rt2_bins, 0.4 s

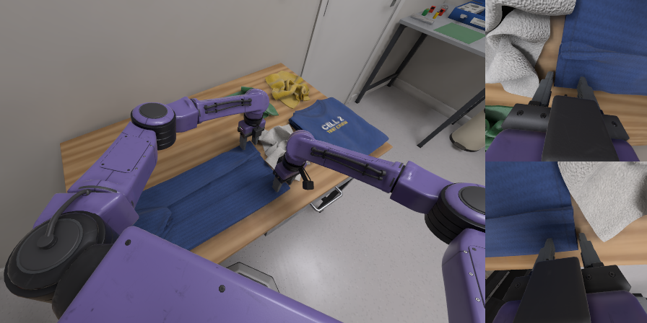R 476 16 849, -9 6 -99, 81 -58 -10, 49. L 607 197 848, -9 6 -99, -81 57 11, 49. Base. Head 22 56. Camera 116 26 1485, 52 21 -83, 37 -93 0

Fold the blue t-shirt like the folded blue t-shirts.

0 129 128 120 128 128 128 121 128 128 121 128 128 128 122 128 128 128 128 128
